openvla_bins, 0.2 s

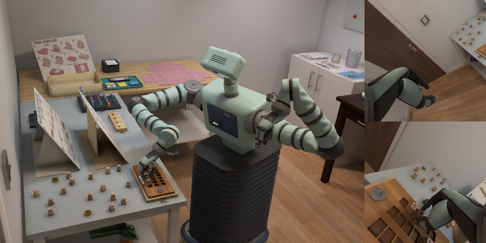R -152 233 1596, -9 89 44, -90 12 -41, 11, tips 13 23 104, 13 56 105, 5 37 59. L 272 74 1260, -6 90 44, 73 -26 63, 10, tips 13 -23 105, 13 -56 106, 6 -36 62. Base. Camera 970, 5 -90 -44

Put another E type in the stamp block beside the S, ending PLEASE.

126 104 126 129 126 127 34 128 128 128 128 128 128 128 128 129 128 128 128 128 128 128 33 128 128 128 128 128 128 128 128 128 128 128 128
